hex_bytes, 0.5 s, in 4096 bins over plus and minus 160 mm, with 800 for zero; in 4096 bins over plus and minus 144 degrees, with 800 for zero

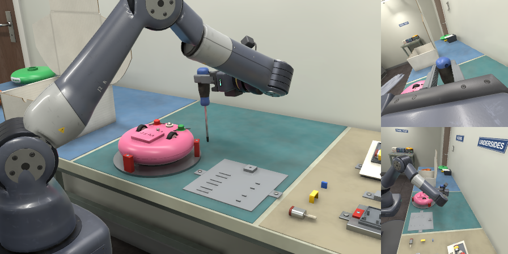R 23 285 1088, -70 13 70, 70 0 71, 34. Base. Camera 464, -2 36 93, 100 5 0

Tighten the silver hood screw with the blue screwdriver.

7E68017DC7FF6FC7FDBA1800800800
